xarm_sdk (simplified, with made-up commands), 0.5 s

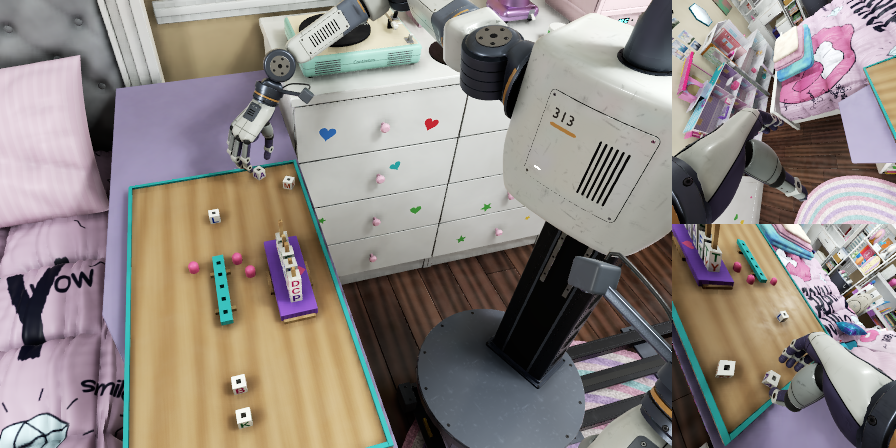R 327 -612 807, 0 0 -100, 99 15 0, 42, tips 15 18 124, 21 76 126, 4 76 126, -13 76 122, -28 77 109. L 575 244 1093, 0 0 -100, -100 0 0, 96, tips 15 12 123, 21 -106 124, 4 -106 125, -13 -107 122, -28 -104 102. Base. Camera 779 212 1546, -45 -53 -72, -77 64 1
right.set_servo_cartesian([327.3, -611.7, 806.8, -179.9, -0.2, 98.5])
right.set_gripper_position(372)
right.move_thumb(15.1, 18.5, 124.3)
right.move_index(21.2, 75.6, 125.8)
right.move_middle(4.1, 75.5, 125.5)
right.move_ring(-13.0, 75.7, 121.9)
right.move_little(-27.5, 77.4, 109.3)
left.set_servo_cartesian([575.4, 244.2, 1093.3, 180.0, 0.0, -90.0])
left.set_gripper_position(850)
left.move_thumb(15.1, 12.0, 123.1)
left.move_index(21.1, -105.7, 124.2)
left.move_middle(4.0, -106.2, 125.3)
left.move_ring(-12.5, -106.9, 121.5)
left.move_little(-28.1, -104.4, 102.2)
base.move(0.0, 0.0, 0.0)

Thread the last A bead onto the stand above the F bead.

right.set_servo_cartesian([326.7, -611.6, 792.1, -179.8, -0.1, 98.5])
right.set_gripper_position(180)
right.move_thumb(15.1, 31.0, 124.3)
right.move_index(21.2, 63.1, 125.8)
right.move_middle(4.1, 64.0, 125.5)
right.move_ring(-13.0, 63.7, 121.9)
right.move_little(-27.5, 66.9, 109.3)
left.set_servo_cartesian([575.3, 244.2, 1093.4, 180.0, 0.0, -90.0])
